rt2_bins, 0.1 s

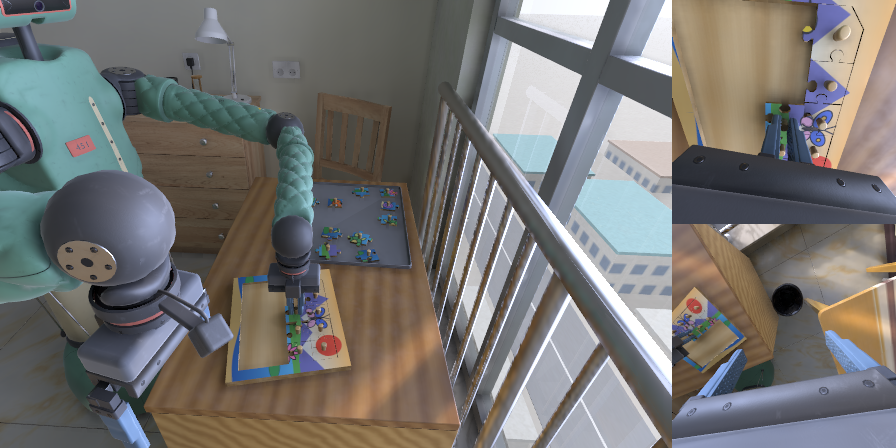R 828 -595 324, 0 0 -100, 0 -100 0, 110. L 813 -208 40, -1 0 -100, 96 27 -1, 10. Base. Camera 1053 -779 702, -21 80 -56, 96 26 2

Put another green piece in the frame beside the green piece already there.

0 128 128 128 128 128 128 0 128 128 128 128 127 127 254 128 128 128
